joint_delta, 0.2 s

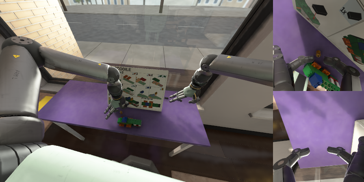R joints 106 35 -117 90 -73 14 53, 575 -236 83, -1 0 -100, -2 100 0, 43, tips 0 -31 129, 23 102 129, 0 29 130, -23 98 133. L joints 108 40 -124 120 -65 1 -64, 443 203 38, 0 0 -100, 64 -77 0, 22, tips 0 21 129, 23 -101 130, 0 -19 131, -23 -102 129. Torso joints 593. Base. Camera 133 17 609, 66 15 -74, 21 -98 0

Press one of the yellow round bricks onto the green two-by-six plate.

R494466488422505520468500t500500500i500500500m500500500r500504496 L498500499500501498500499t500500500i500498498m500500500r500500501 T501 B500500500
